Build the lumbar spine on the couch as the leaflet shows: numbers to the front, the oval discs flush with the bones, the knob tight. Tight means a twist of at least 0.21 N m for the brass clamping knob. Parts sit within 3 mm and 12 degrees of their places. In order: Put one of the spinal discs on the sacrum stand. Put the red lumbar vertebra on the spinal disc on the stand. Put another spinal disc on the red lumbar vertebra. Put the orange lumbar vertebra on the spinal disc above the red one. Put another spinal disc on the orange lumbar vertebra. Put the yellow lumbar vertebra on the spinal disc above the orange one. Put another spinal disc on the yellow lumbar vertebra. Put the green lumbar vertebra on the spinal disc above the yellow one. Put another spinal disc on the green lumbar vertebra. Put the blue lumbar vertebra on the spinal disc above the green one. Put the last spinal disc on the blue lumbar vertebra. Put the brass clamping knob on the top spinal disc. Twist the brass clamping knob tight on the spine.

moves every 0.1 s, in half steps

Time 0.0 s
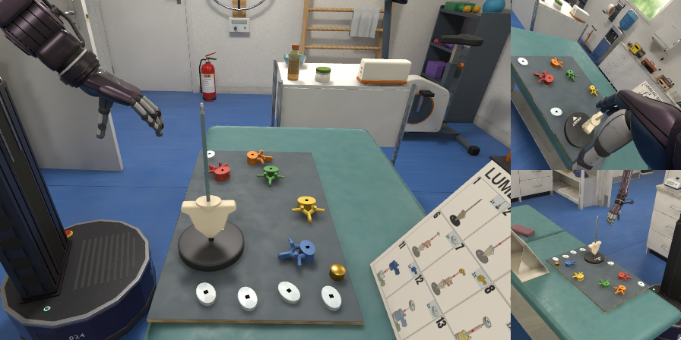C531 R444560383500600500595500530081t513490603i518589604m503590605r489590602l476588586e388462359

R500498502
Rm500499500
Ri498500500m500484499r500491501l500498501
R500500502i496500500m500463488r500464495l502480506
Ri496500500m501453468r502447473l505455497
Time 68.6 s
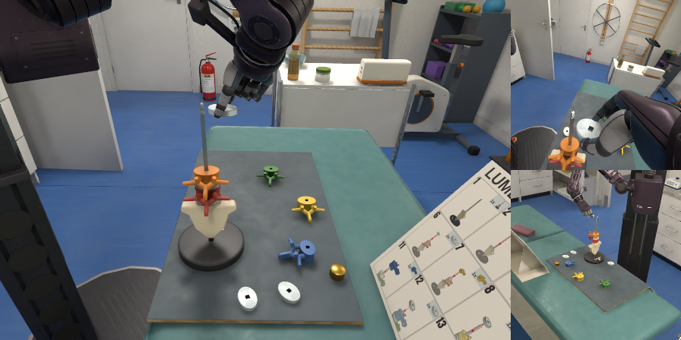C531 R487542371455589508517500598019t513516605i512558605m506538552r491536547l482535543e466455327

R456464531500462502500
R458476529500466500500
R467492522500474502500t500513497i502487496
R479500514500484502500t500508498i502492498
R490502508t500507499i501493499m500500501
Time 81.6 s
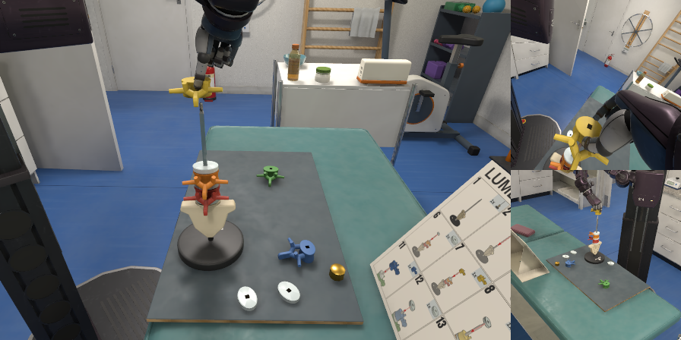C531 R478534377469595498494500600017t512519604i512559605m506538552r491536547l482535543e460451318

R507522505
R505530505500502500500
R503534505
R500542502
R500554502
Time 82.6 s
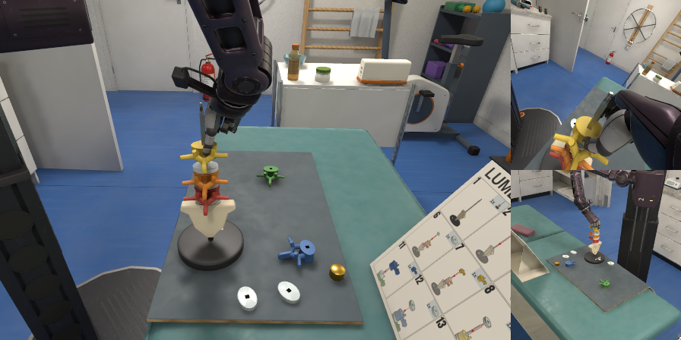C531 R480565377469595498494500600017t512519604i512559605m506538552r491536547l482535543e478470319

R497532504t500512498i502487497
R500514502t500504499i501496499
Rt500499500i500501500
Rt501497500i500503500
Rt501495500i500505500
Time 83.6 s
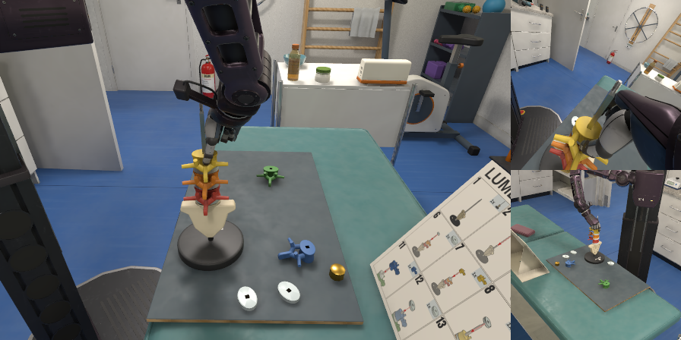C531 R480567377469595498493500600025t512513604i513565605m506537556r492535550l482533546e480474320

Rr500500502
hold
hold
R500484502e489492494
R504468503
R524456504m500500502r500500501l501500501
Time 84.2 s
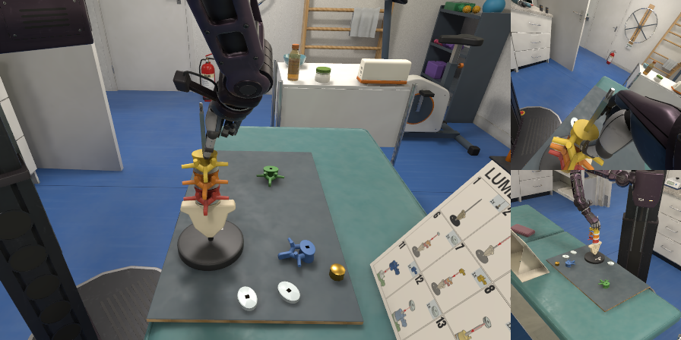C531 R480563377469595498493500600025t512513604i513565605m506537558r492535552l482533547e478472319

R546456504500502500500t500497500i500503500m500500503r500500502
R563472501500508500500r500499502l500500502
R569496492502516502500m500500502r500500502
R566536475501526504500
R558568460501534504500r500500501l500500501
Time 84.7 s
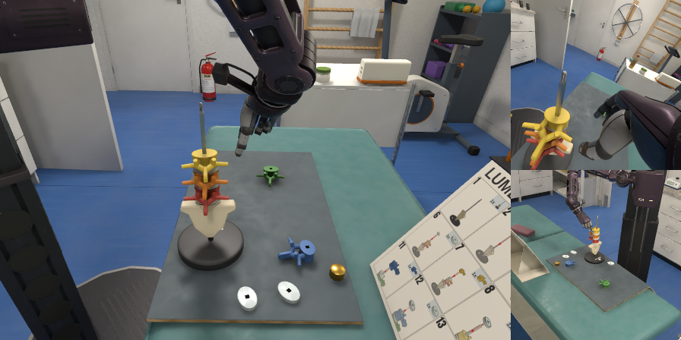C531 R496563374467594503507499600029t512511604i513568605m506537562r492534555l482533549e478473319

R552586451502538502500l501500501
R547590446502540502500
R545590443500540502500
R541588444500540500500
R538584446498540498500
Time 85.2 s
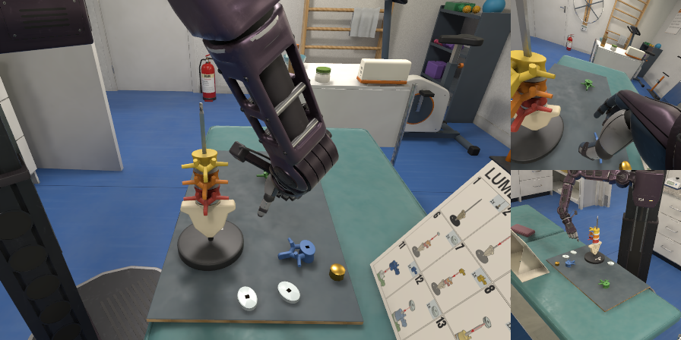C531 R509586360468593517541498591029t512511604i513568605m506537562r492534555l482533549e483487321

R537582444496540497500
R536576448496540497500
R534574449494540497500
R529574452494540497500
R526572460494536499500
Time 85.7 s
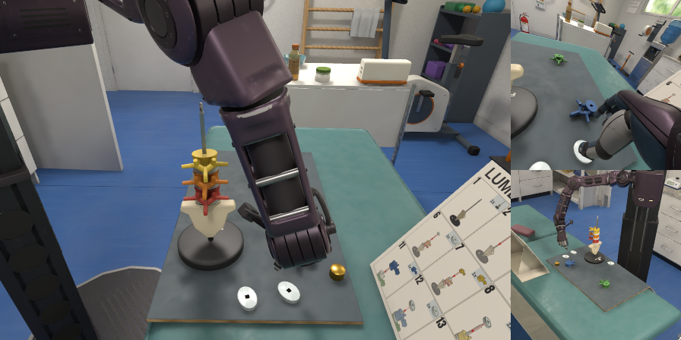C531 R517603348476594523567499574029t512510604i513568605m506537562r492534555l482533550e488503327

R520560471496528499500
R511542484498518500500
R503522492498510500500
hold
R498500502
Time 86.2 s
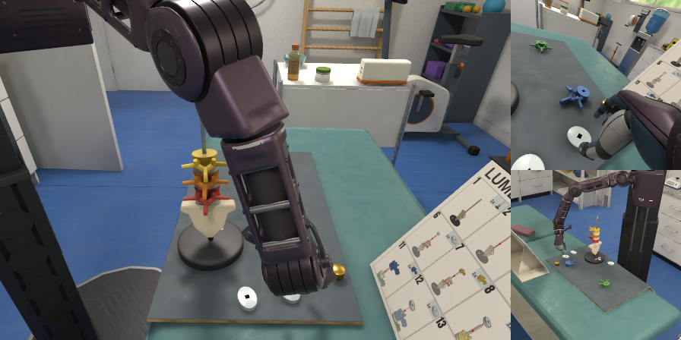C531 R521613344479594525577500563029t512510604i513568605m506537562r492534555l482533550e488513330

hold
hold
R495510503
R493520507
R490534510500498498500
R490544512
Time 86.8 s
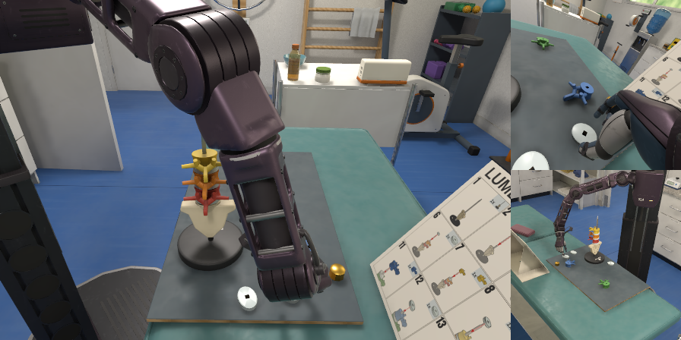C531 R519618345480595525577499564029t512510604i513568605m506537562r492534555l482533550e488517332

R493540507500498500500
R497528504
R500514502
hold
R498500502
Rt500505500i500495500
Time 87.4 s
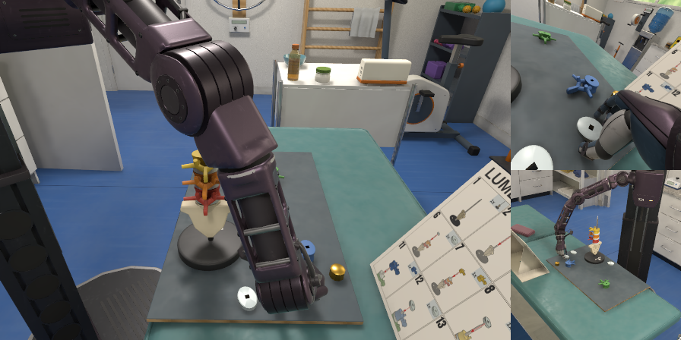C531 R519623345479594525577500564029t513511604i513568605m506537562r492534555l482533550e486525335

hold
Rt500505500i500495500
Rt500505500i500495500
Ri500495500
Rt499505500i500494500
Rt499499500i500494500
Ri500493500
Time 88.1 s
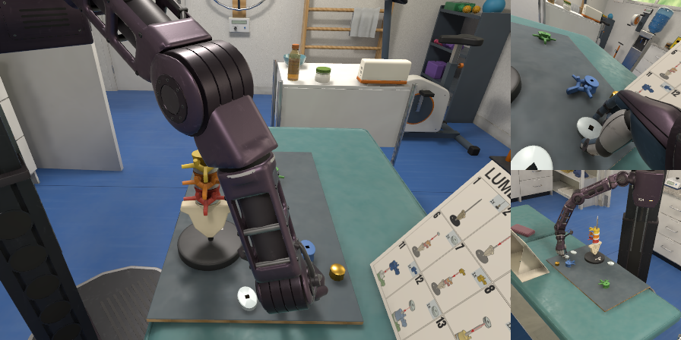C531 R519623346479594525577499564022t513514605i512561606m506537562r492534555l482533550e486524335

R498502502i500492499
Ri501491499
Ri501491499
Rt500502500i500497499
Rt500509499i501492498r500500499
Rt501515498i502486496m500500497r500500497l500500498
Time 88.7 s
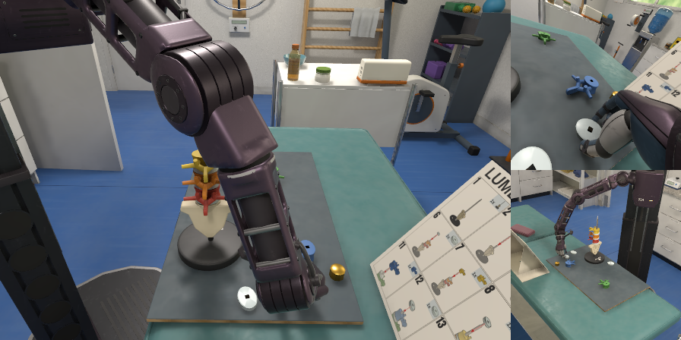C531 R519623346479595525577499564021t513514604i513557606m506537562r492534555l482533549e486525335

Rt501517497i502484495
hold
Ri502484495m500500497r500500498l501500498
Rr500500498
hold
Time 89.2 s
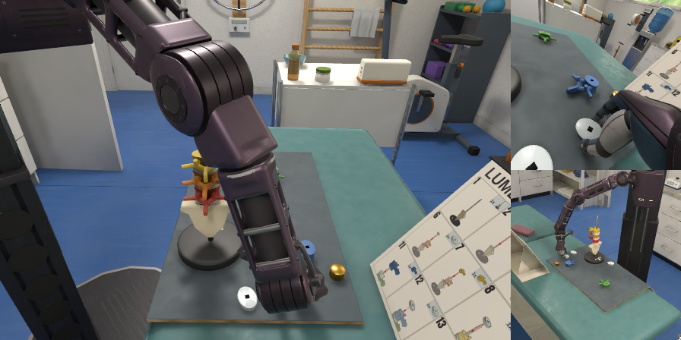C531 R519623345479595525577500564019t513515604i512556605m506537557r492534551l483533546e486524335

Rm500500497r500500498l500500498
R498500502
R497486504
R497470504500498500500m500500498r500501498l500501499
R500444510500490500500t500512498i502489497m500501498l500501499
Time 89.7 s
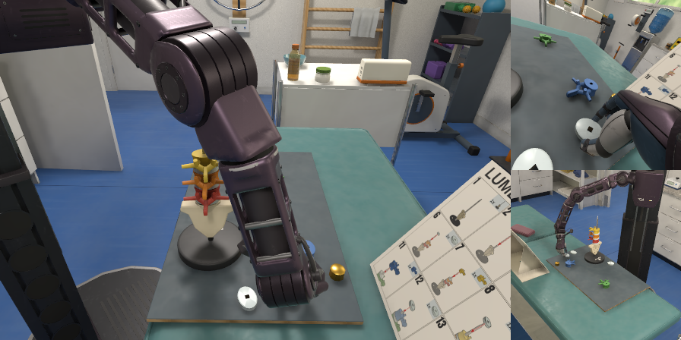C531 R519619346479595525576500565019t513515605i512556605m506537554r492534549l482534544e487521334

R498424522502482500500t500514498i502487497
R495410540506474503500t501515497i503485496r500501499l500501499
R492406555507472505500t501517496i502484495
R486406563507472505500
R482406564507472505500r499501499
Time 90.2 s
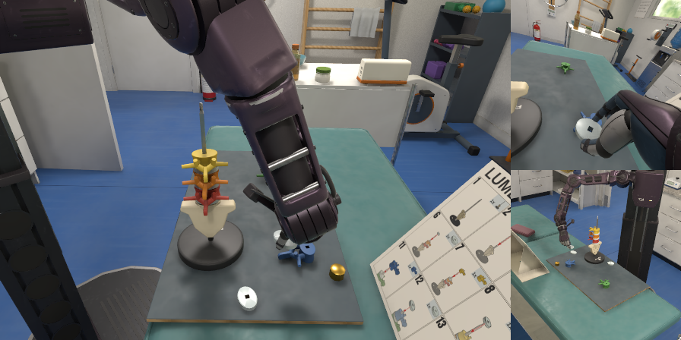C531 R516597358471593523559499581019t512515604i512556606m506538553r492535548l482535543e488500326

R477406561507472505500i503484495
R473404558505472505500
R468404553503472505500
R462402550501472504500e470454476
R458402543502472502500e467458478
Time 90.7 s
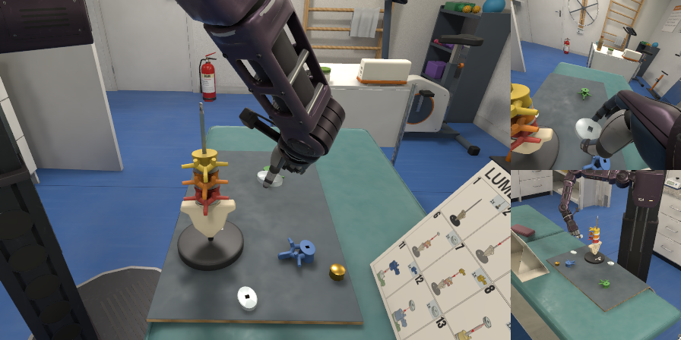C531 R508572371463591517538498593019t512515604i513556606m506538553r491536547l482535543e481485319

R453402536500472502500
R448402529500470500500
R442404526498470498500t502516497
R436408519499470496500
R429412511497470495500
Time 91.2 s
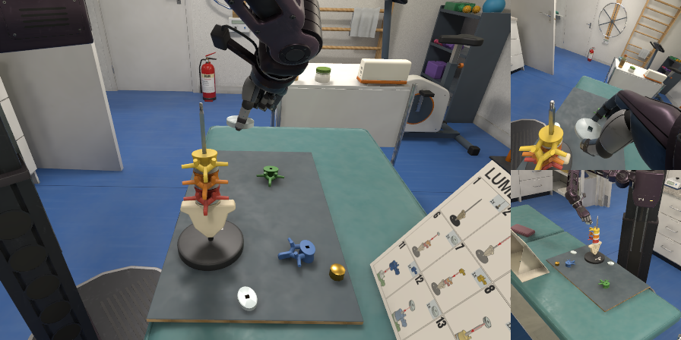C531 R494548376463593506513498599019t513515604i513556606m506538553r491536547l482535543e471471315

R424420504497470493500e443448488
R424436502497472493500
R438466505499478496500
R458490509500486498500
R480502507500494500500
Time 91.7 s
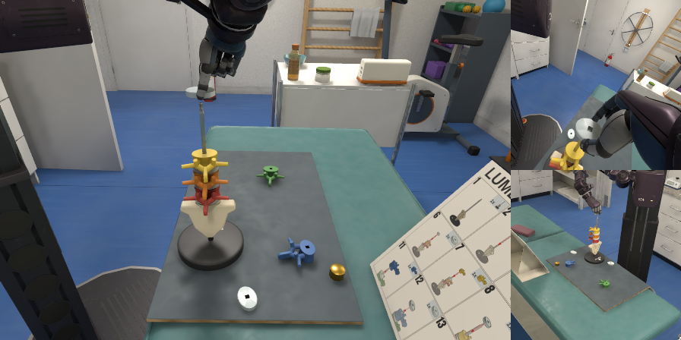C531 R479538377468595498494500600019t513515604i513556606m506538553r491536547l482535543e461461313

Rt502511498i501489497
Rt502507499i500492498
Rt501508499m500500501r500500501
Rl500500501
R499504506500498500500i501493498m500499502
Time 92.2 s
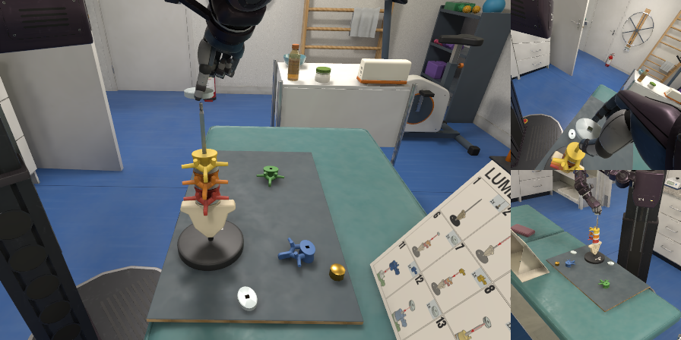C531 R479538377468595498494500600020t514514604i512556606m506538553r491536548l482535543e461461313

R500512512500494500500
R502522513500494500500
R502528509500496500500
R499532504
R498534502
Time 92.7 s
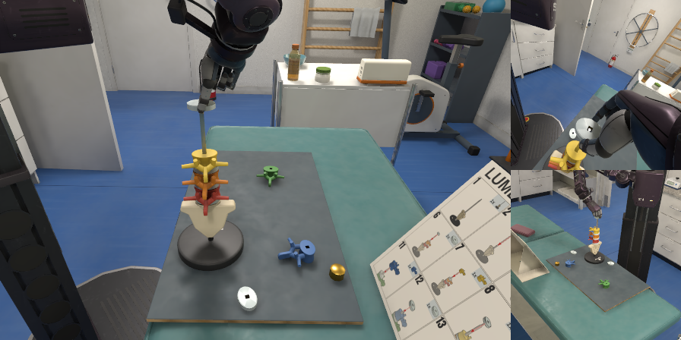C531 R479544378467594497490500599020t514514604i512557605m506537555r491536548l481535544e466464314

R500546502
R499566504500498500500
R499578504500496500500t499510499i501492499
R499574504498496498500t499511498i501490498
R499556504498498498500t500513498i502489498m500501499
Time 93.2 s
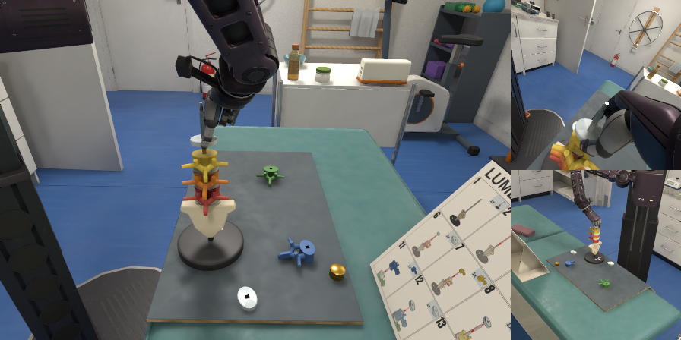C531 R479561378468595496488500599020t513514605i512556606m506537555r491536548l481535544e475473317

R499534504t500515497i502487496r500500499l500500499
R500518502t500507499i501494499m500500499
Rt501500500i500501500m500499501r500500501l500500501
R499502504t500498500i500503500r500500501l500500501
Rt500496500i500504500
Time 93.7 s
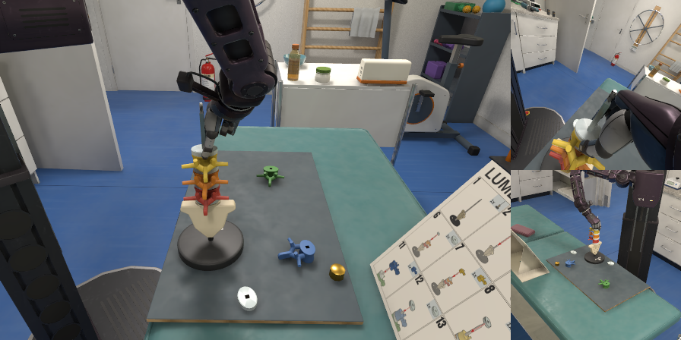C531 R479565378468595496488500599023t513512605i512558606m506537555r491536549l481535544e477476318

Rt500494500i500511500m500500502r500500501l500500501
Rt500495500i500509500m500500505r500498503l501499503
Rt499500500i500505500m499500505r500499503
Rt500504500m499500505l501498503
Rr500500502l501499502
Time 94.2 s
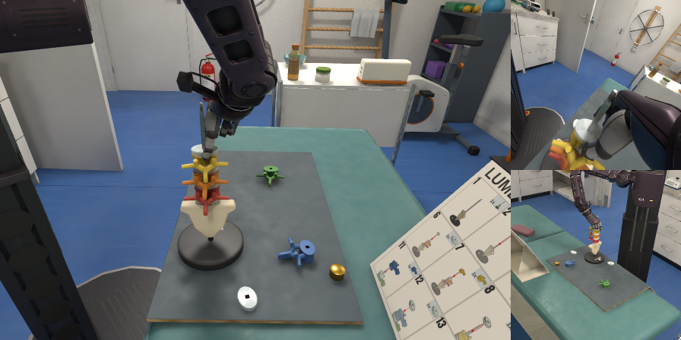C531 R479565378468595496488500599029t513510605i512567606m505537561r491535552l482533548e478476318

Rm500500502l501499502
Rr500500502
Rr500500502l500500501
Rl500500501
R500496502
R500484500r500499501
R504472501e485492493
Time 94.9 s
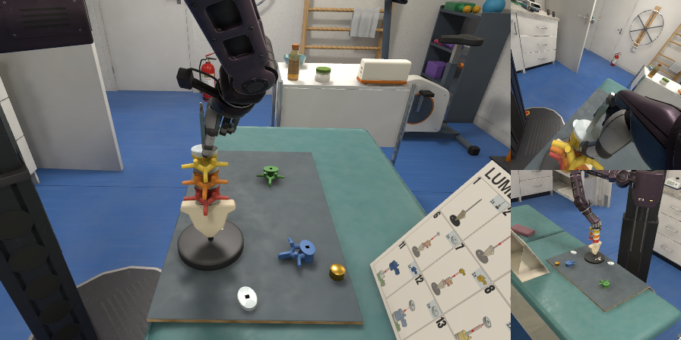C531 R479563378468595496488500599027t513512605i512567606m505537562r491534555l482533550e477475317

R520462504
R541458508t500501500i500498500
R559470513502502500500i500499500
R564492518506506501500
R554534528510510500500
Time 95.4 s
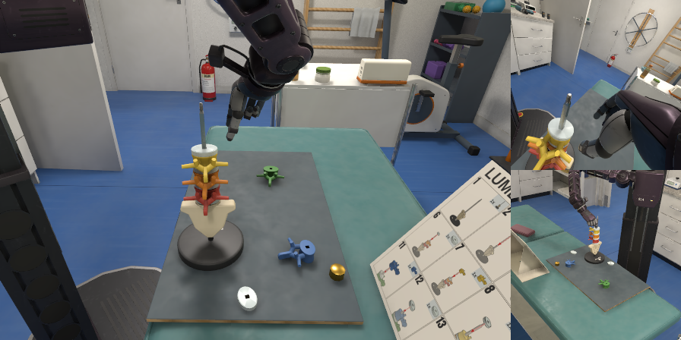C531 R492557381468595499491497600026t513512605i512566606m505537562r491533555l482533550e477476317

R541570540514514499500
R531588552514514499500
R526590558513512498500
R525588564509510498500
R524582569507508497500
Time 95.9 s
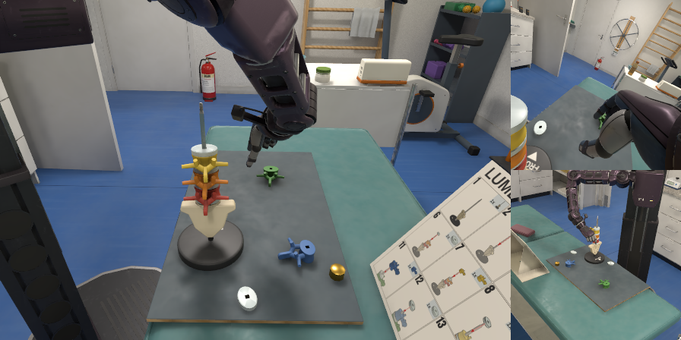C531 R500579395469594513501487599026t513512605i512566606m505537562r491533555l482533550e488494326

R523578575504508499500
R524572580500508498500
R525566584498506498500
R526560588496504497500
R528556591492504499500
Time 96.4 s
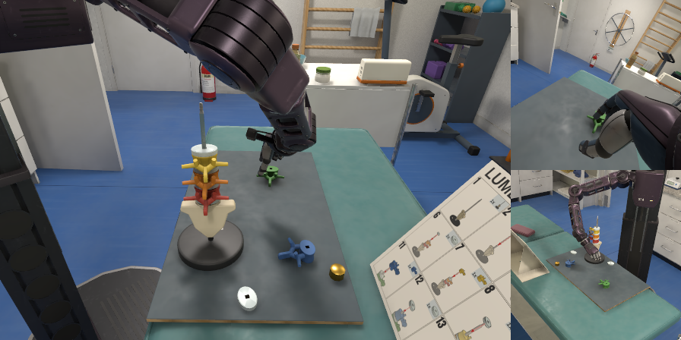C531 R506595414469594515505486599026t513512605i512566606m505537562r491533555l482533550e496514342

R527550595490504498500
R529544599488502498500
R530536601488502500500
R531526599488502500500
R528520591488502500500
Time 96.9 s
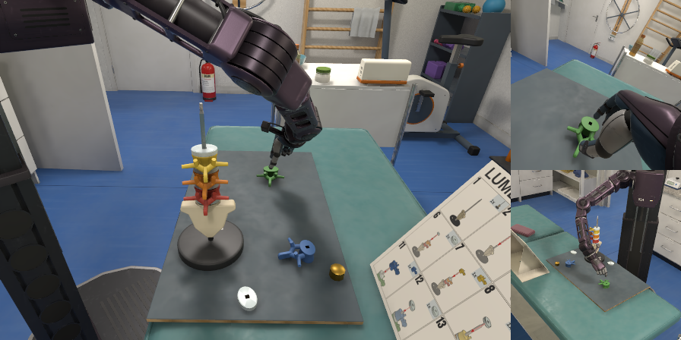C531 R514607441468595505507497600026t513512605i512566606m505537562r491533555l482533550e502524369

R522510569
R514504543496500497500
R505500519
R499498506
hold
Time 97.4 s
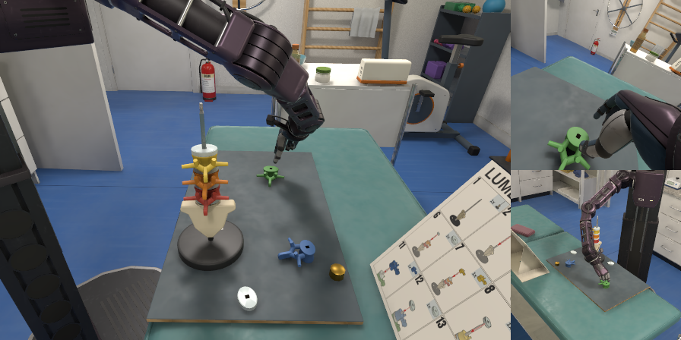C531 R517608449469595503507500600026t513512605i512566606m505537562r491533555l482533550e501526382

hold
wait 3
R498500498
hold
hold
hold
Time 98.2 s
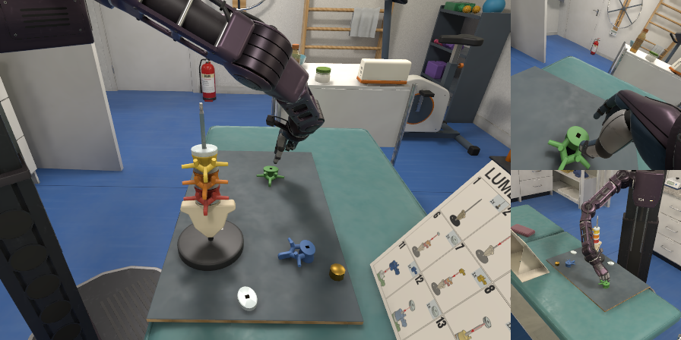C531 R517608448469595503507500600026t513512605i512566606m505537562r491533555l482533550e501526381

R489510502
R485522503
R483536503
R486544501498500500500
R490542500
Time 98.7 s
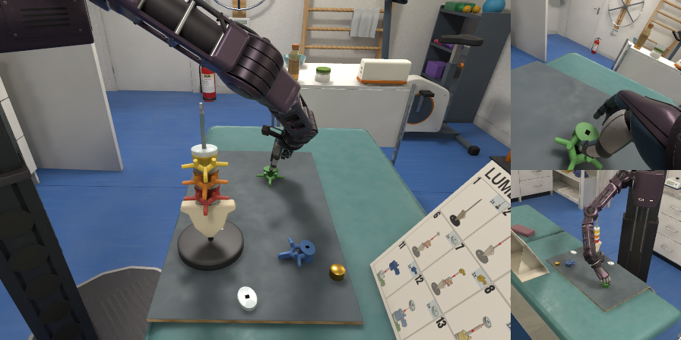C531 R514616449469595502507500600026t513512605i512566606m505537562r491533555l482533550e498531384

R496532501
R498518502
hold
hold
Rt500505500i500494500
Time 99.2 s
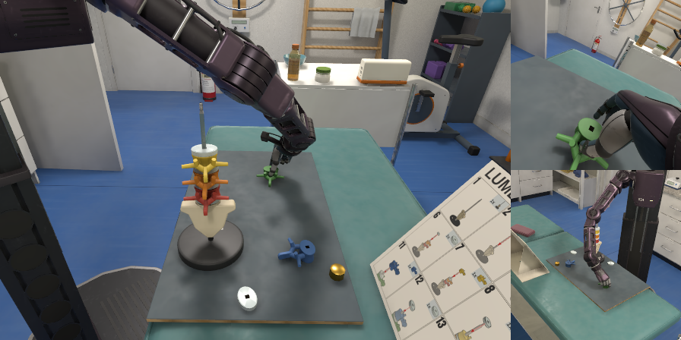C531 R514619449469595502507500600026t513512605i512566606m505537562r491533555l482533550e496535387

hold
Rt500505500i500493500
Rt500504500i500493500
Rt499500500i500493500
Rt500505499i501493498
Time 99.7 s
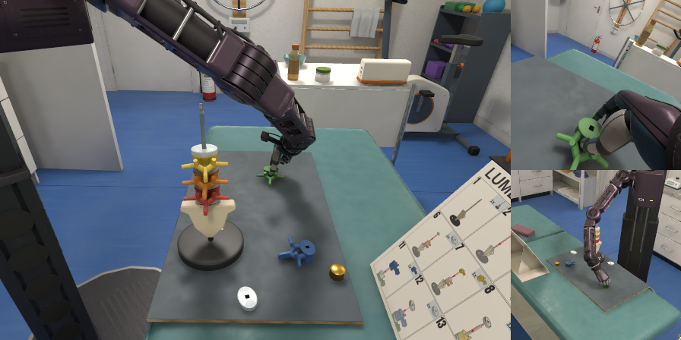C531 R514619449469595502507500600019t513516605i512558606m505537562r491533555l482533550e496535387

Rt501513497i502488496m500500498r500500498l500500498
Rt502519495i503484494m500500497
Ri502485495r500500497l501500498
Ri502484495m500500497l501501498
Ri502483495r500500498
Rt501517496m500500497r500500498l500500498
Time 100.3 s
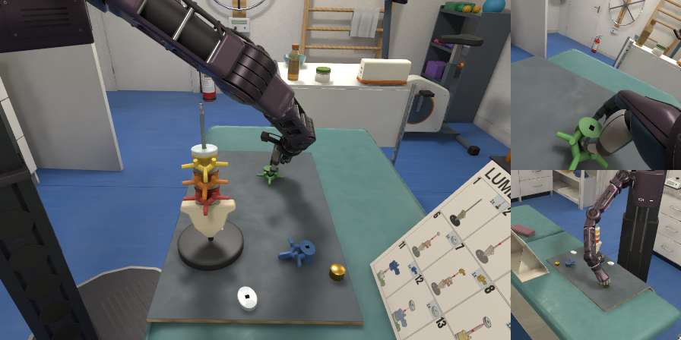C531 R514619449469595502507500600017t513518604i513558605m505537557r492533552l483533547e496535387

hold
Rm500500497r500500498l500500498
R498496500
R498484500m500500498r500501498l500501498
R499470496
R498450479
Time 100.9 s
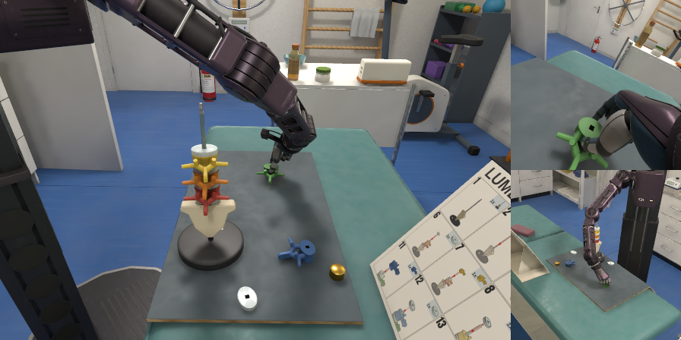C531 R514617449469595502507500600017t513518604i513558605m505537554r492534549l482534544e498532385

R499438459502500502500t502517496m500501499r500501499l500501499
R498432433504498503500
R495432416
R495432408504498503500
R494432409r500501499
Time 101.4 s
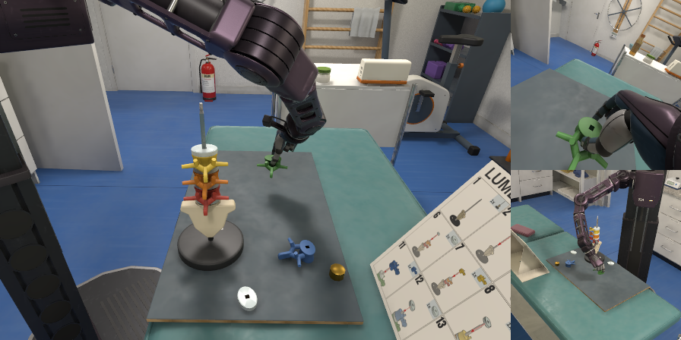C531 R514600432469595504507498600017t513518604i513557605m505538553r492535548l482535543e503518362

R492432411501498504500
R490432413501498504500
R488430412
R485428414502496502500
R481426417502496502500
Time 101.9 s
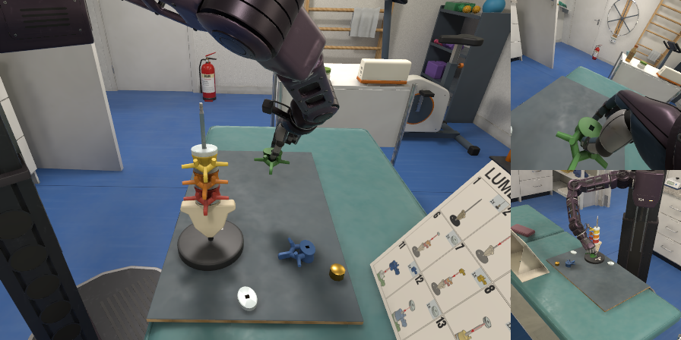C531 R512583409467594505505497600017t513518604i513557605m505538553r492536547l482535543e498503339

R478424421502496502500
R475422424
R473420428502496502500
R468418433500496502500
R462416440500496502500e437458446
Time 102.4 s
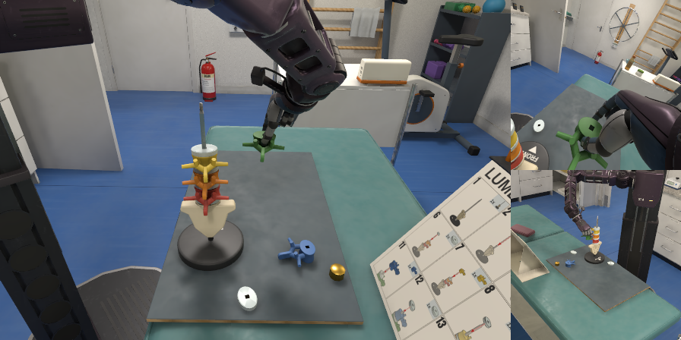C531 R506563389466594505503496600017t513518604i513557605m505538553r492536547l482535543e484489322

R455412447498496502500e428460448
R449412458498494500500e427464454
R440414471498494500500
R432416481496494499500
R424428494496492499500
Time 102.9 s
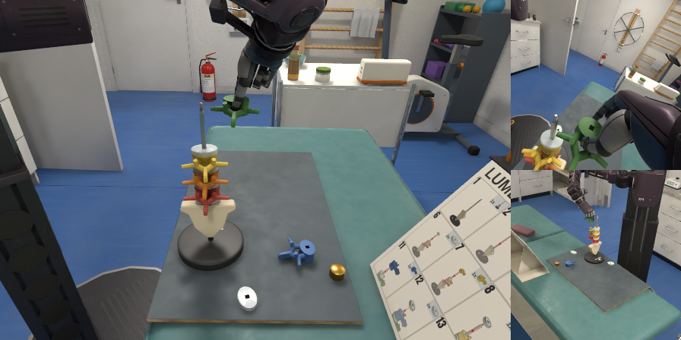C531 R492540379468595502499498600017t514518604i513557605m505538553r492536547l482535543e465479310

R423444500496492497500
R440470497496494499500
R463492493498496500500e469494492
R485502495e485504495
R496502499
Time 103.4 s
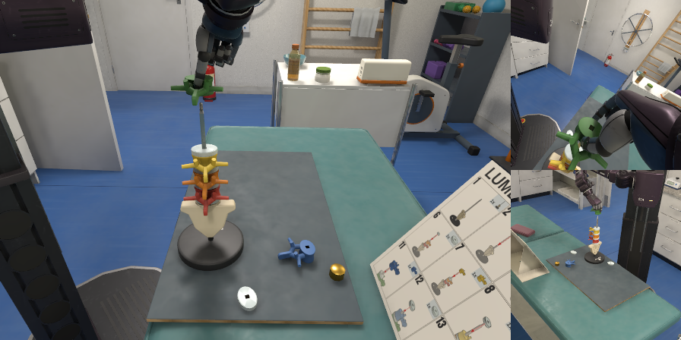C531 R479533377470595498494500600017t514518604i513557605m505538553r492536547l482535543e454475307

hold
hold
hold
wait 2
R501500504
hold
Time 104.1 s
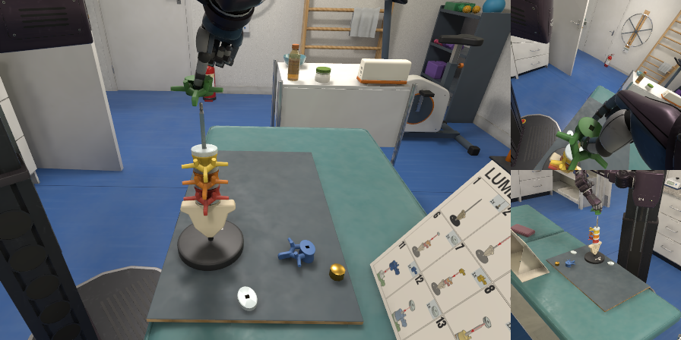C531 R479534377469595498494500600017t514518604i513557605m505538553r492536547l482535543e455475307

hold
hold
R499506504500494500500
R499512504500490500500
R499520504498488500500
R499526504498490500500
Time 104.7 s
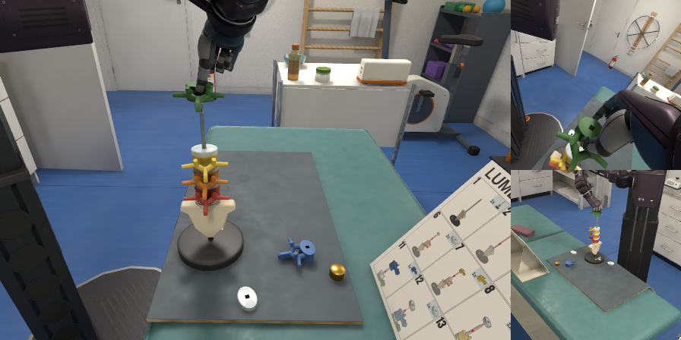C531 R479537377470595496487500599017t514518604i513557605m505538553r492536547l482535543e457476307

R499530504
R500534502500498500500
R500548502500498500500
R499562504500496500500
R500570502500494500500
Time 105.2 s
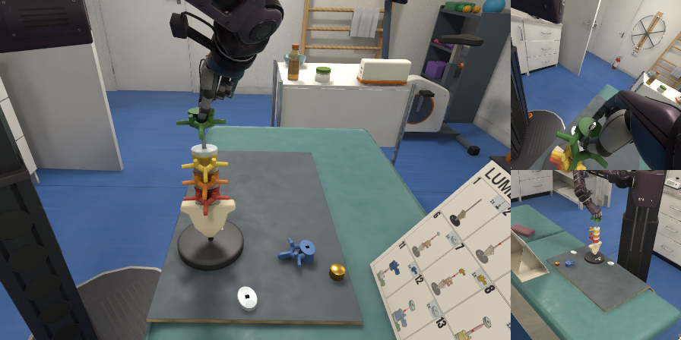C531 R479549377469595495484500599017t514518604i513557605m505538553r492536547l482535543e463478309

R500568502500494500500e534522512
R500550502e523520508
R500530502498498498500t502513497i501488497
R498512502t500505499i500496499
Rt500499500i500501500
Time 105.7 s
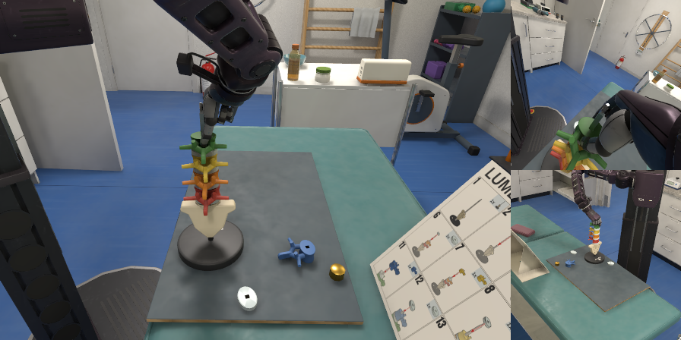C531 R479559377470595494481500598018t514517604i513559605m505538553r492536547l482535543e469481312

Rt499497500i500503500
R500500502t500495500i501504500
hold
Rt500499500i500503500m500499502r500500501l500500501
Rm500499504r500498502l501498502
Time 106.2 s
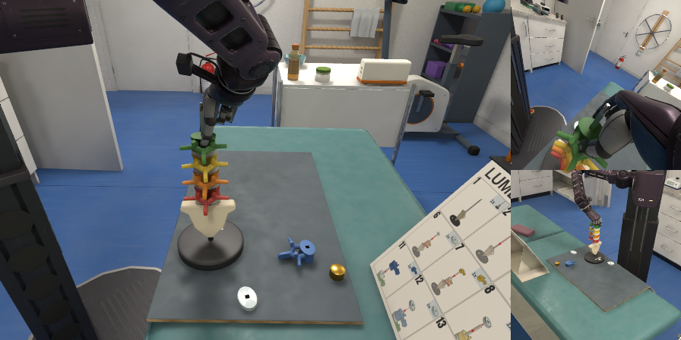C531 R479559377470595494481500598024t514513604i513563605m505537554r492536548l482535543e469481312

Rt499501500r500498502
Rm500500504r500498503l501498502
Rm500500504r500500505l500500504
Rr500501504
Rm500500502r500501503
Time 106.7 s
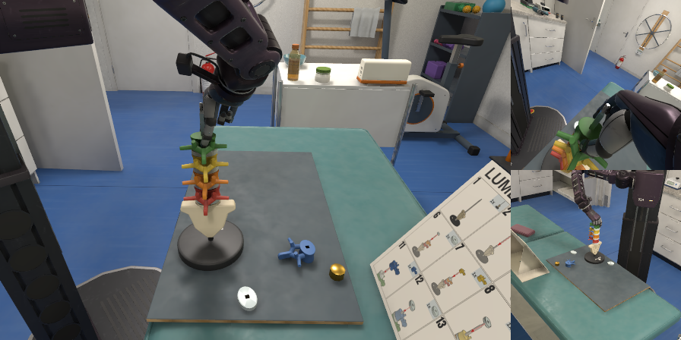C531 R479559377470595494481500598024t513514604i513564605m505537560r492534553l482533548e469481312

Rr500500501l500500501
R499492504
R501478504
R513464504m500500501r500500501l500500501
R533456508
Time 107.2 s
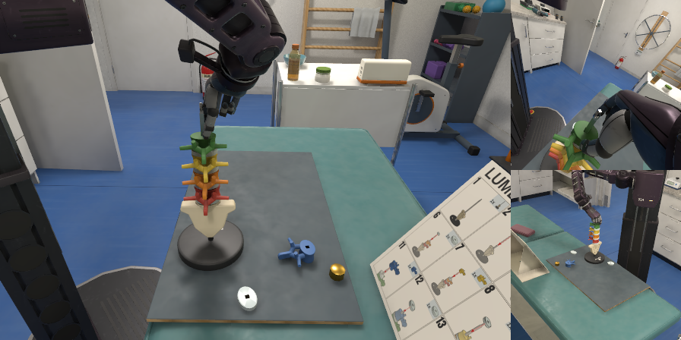C531 R480554377470595494481500598024t513514604i513564605m505537561r492534554l482533549e468480311

R553462512500504502500t500496500i500504500m500500501
R565478510500508502500m500500501l500500501
R571510501499514504500t500497500r500500501
R570548486499524506500
R566574475499532508500
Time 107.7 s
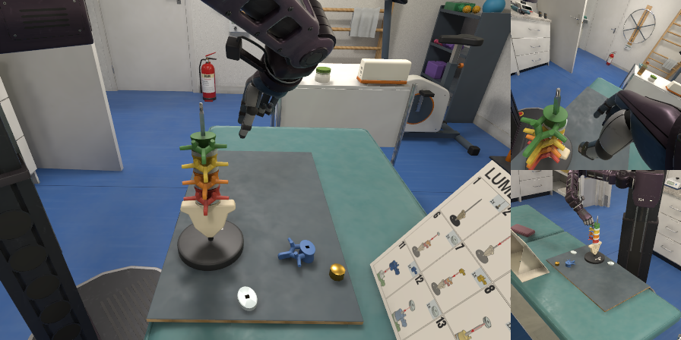C531 R497556377465594498495500600029t513511604i513568605m505537562r492534556l482533550e474483314

R559588466499534508500
R552592463501536508500
R546590460501536506500
R538588458499538506500
R530582459499538504500
